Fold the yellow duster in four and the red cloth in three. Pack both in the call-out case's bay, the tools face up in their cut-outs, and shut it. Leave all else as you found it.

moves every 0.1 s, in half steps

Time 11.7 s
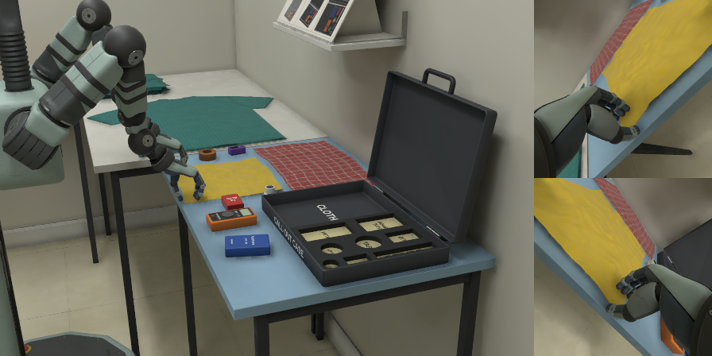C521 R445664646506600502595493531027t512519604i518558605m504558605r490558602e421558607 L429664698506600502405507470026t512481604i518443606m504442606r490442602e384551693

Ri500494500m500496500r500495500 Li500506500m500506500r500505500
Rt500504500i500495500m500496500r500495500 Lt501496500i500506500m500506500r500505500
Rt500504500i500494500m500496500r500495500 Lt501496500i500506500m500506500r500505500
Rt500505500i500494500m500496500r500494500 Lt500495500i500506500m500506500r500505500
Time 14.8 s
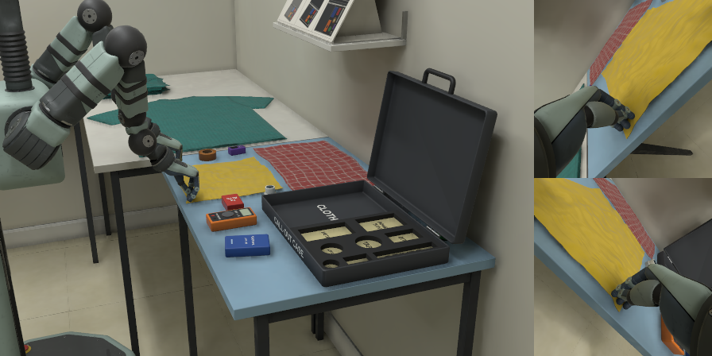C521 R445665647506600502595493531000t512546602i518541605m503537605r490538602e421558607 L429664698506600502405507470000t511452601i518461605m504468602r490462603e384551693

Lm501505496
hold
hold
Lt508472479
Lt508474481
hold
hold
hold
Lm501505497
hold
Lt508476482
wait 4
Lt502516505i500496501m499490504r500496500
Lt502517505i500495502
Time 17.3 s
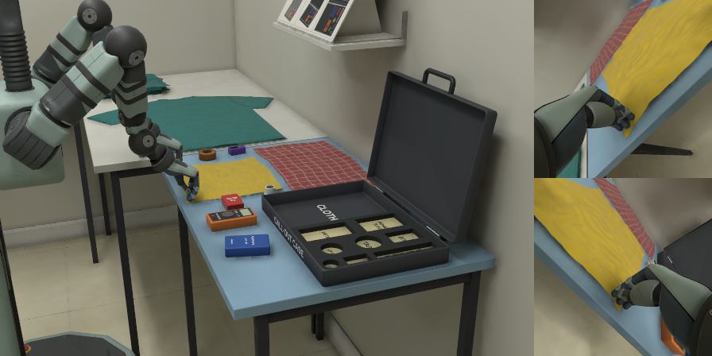C521 R445665647506600502595493531000t512546602i518540605m503537605r490538602e421558607 L429664698506600502405507470000t511449599i518460605m504467601r490461602e384551693

Lt504493494i498512494m499500500r500499500
Lt506478485i497522488m500505498r500502500
Lt507476484i497521487m500506498
Lt507477486m501505498
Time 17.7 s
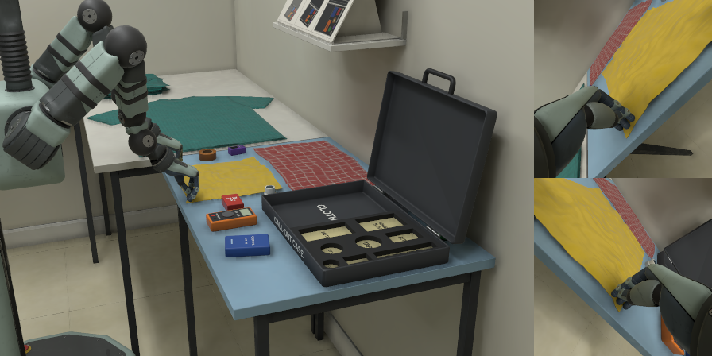C521 R445665647506600502595493531000t512546602i518540605m503537605r490538602e421558607 L429664698506600502405507470000t511446597i517464603m504468601r490461602e384551693

Lt507478486i497519488
Lt501516506i501493502m499491503r500497500
Lt502519505i501492503m498490503
Lr500497500
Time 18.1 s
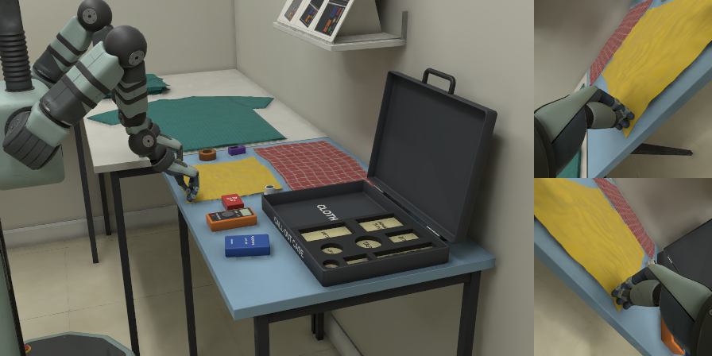C521 R445665647506600502595493531000t512546602i518540605m503537605r490538602e421558607 L429664698506600502405507470000t511448598i518461604m504467600r490459602e384551693

Lt505481486i497519490m500505498r500502500
Lt506477484i497521487m500506497r500503500
Lt506478485i497519488
Lt506480486
Lt506480486m500505498
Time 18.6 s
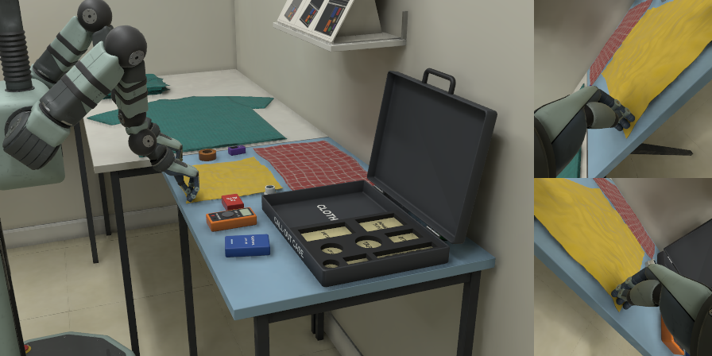C521 R445665647506600502595493531000t512546602i518540605m503537605r490538602e421558607 L429664698506600502405507470000t511445597i517464603m504468600r490462602e384551693

Lt502502500i500503499m499495502r500496500
Lt501509502i500499501m498493502
Lt500519505i501493502m498490503r500497500
Lt504485490i497516491m499503499r500503500
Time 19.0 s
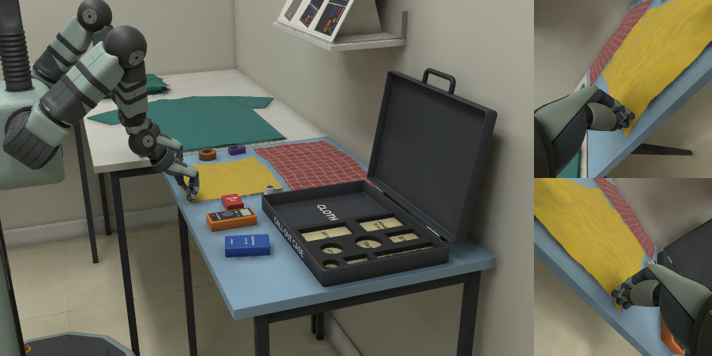C521 R445665647506600502595493531000t512546602i518540605m503537605r490538602e421558607 L429664698506600502405507470000t511449596i518461604m504466600r490458602e384551693

Lt506478486i496521487m500506498
hold
Lt505480487m500505498
Lt505480486
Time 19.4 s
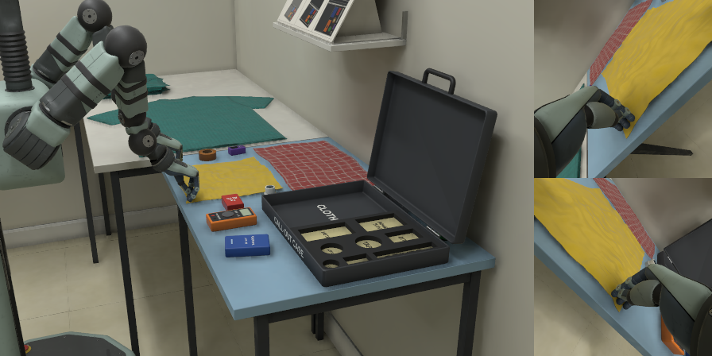C521 R445665647506600502595493531000t512546602i518540605m503537605r490538602e421558607 L429664698506600502405507470000t511445597i518464603m504467601r490462602e384551693

Lt502505501i500501500m499495502r500496500
Lt501509502i500498501m498493502
Lt500512504i500498501m498492502
Lt504487493i497516491m499503499r500503500
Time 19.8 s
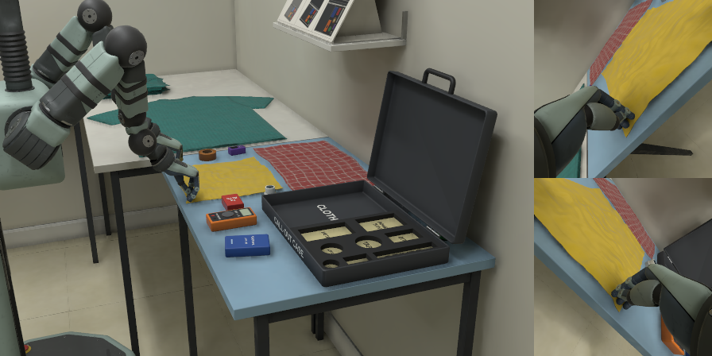C521 R445665647506600502595493531000t512546602i518540605m503537605r490538602e421558607 L429664698506600502405507470000t511448597i518461604m504467600r490458602e384551693

Lt506478486i497522486m500505498
Lt505478486i497520487m500506498
Li497518489
hold
Lt502503501i500502500m499495502r500497500
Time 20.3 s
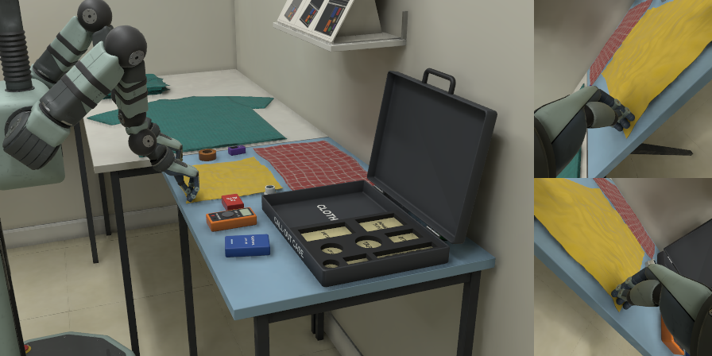C521 R445665647506600502595493531000t512546602i518540605m503537605r490538602e421558607 L429664698506600502405507470000t511445597i518463603m504467601r490462602e384551693

Lt501511503i500499501m498493502r500496500
Lt504490493i498514493m499502499r500501500
Lt506478484i496523486m500506497r500502500
Lt505479486
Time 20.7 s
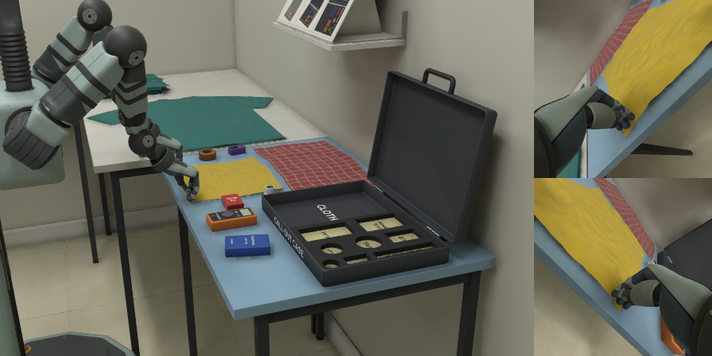C521 R445665647506600502595493531000t512546602i518540605m503537605r490538602e421558607 L429664698506600502405507470000t513445597i518462604m504468600r489461602e384551693

Lt505480486m500505498
Li497519488
Lt506479485m501506497
Lt502509503i500499500m499493502r500496500
Lt501516505i501495502m498491503
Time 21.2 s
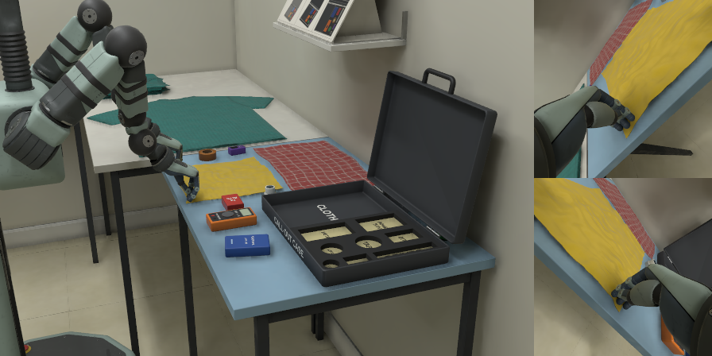C521 R445665647506600502595493531000t512546602i518540605m503537605r490538602e421558607 L429664698506600502405507470000t511445598i518463604m504467601r490461602e384551693

Lt501515504
Lt503491495i498513494m499502500r500503500
Lt506479486i497520488m500505498
Li497520488
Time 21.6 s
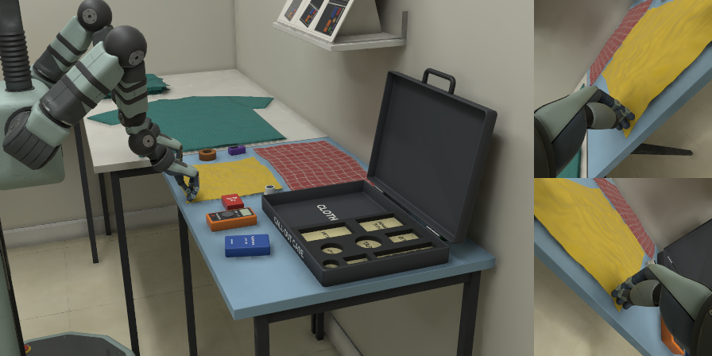C521 R445665647506600502595493531000t512546602i518540605m503537605r490538602e421558607 L429664698506600502405507470000t513445596i518462604m504468600r489461602e384551693

hold
Lt505481486m500505497
Lt506480487i497520488m501505498
hold
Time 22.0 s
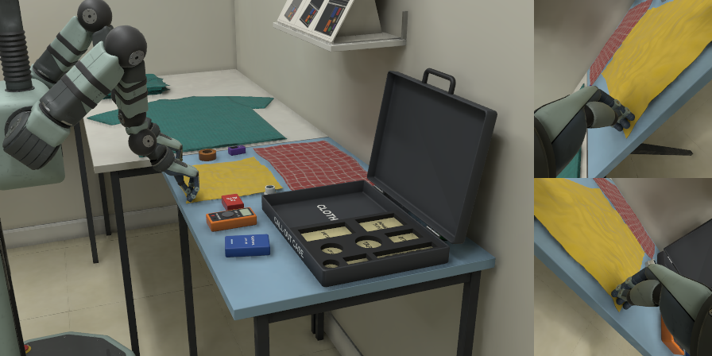C521 R445665647506600502595493531000t512546602i518540605m503537605r490538602e421558607 L429664698506600502405507470000t510445597i518462604m504468601r490462602e384551693

Lt501518506i500496501m499491503r500496500
Lt508480483i497520487m500506496r500500501
Lt507478483r500501500
Lt506479486i497520488m501506498r500502500
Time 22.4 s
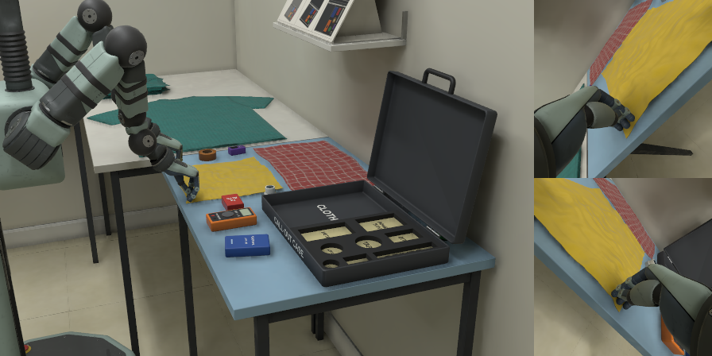C521 R445665647506600502595493531000t512546602i518540605m503537605r490538602e421558607 L429664698506600502405507470000t511444596i517464603m504468601r490462602e384551693

Lt506481487
Lt507481486
Lt502520507i501494503m499491503r500496500
Lt502520506
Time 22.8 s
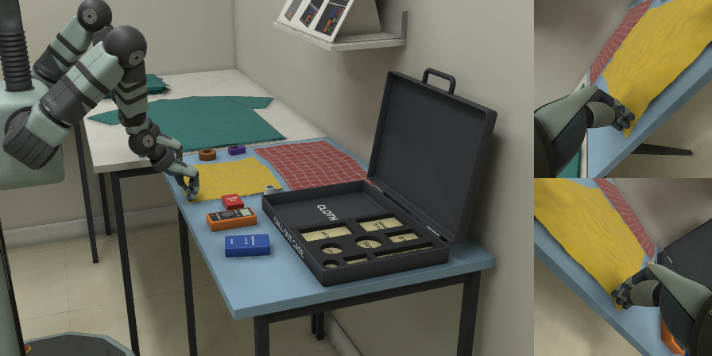C521 R445665647506600502595493531000t512546602i518540605m503537605r490538602e421558607 L429664698506600502405507470000t511446598i518460605m504467601r490460602e384551693

Lt504497497i499509496m499499500r500498500
Lt505484490i497519490m500504498r500503500
Lt507479486i498522487m500505498r500503500
hold
